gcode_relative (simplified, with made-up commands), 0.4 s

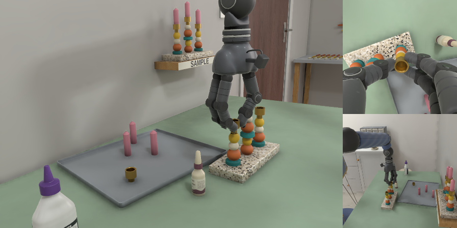R 606 -278 133, 0 0 -100, 62 79 0, 14, tips 0 -19 176, 15 17 178, -15 18 178. Base. Camera 461 391 343, 40 -87 -27, -91 -41 -4

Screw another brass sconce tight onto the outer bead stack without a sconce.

G91 G1 X-0.6 Y1.8 Z0.8 A-0.2 B0.0 C-37.7 S0.3
